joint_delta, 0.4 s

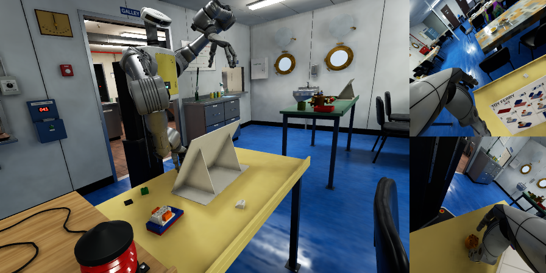R joints 53 56 -133 122 -43 -19 72, 209 -154 38, 0 3 -100, -10 99 3, 30, tips 13 19 133, 16 82 135, 7 47 80, -10 44 71. L joints 122 44 -81 114 -87 79 -94, 432 -42 542, -9 5 -99, -97 21 10, 104, tips 9 10 133, 25 -112 135, 6 -113 135, -11 -113 131. Torso joints 820. Base. Camera 683 -1054 477, -32 91 -27, 95 31 -8

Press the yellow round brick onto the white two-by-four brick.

R474495521473492514500501t500500500m500500500r500500500
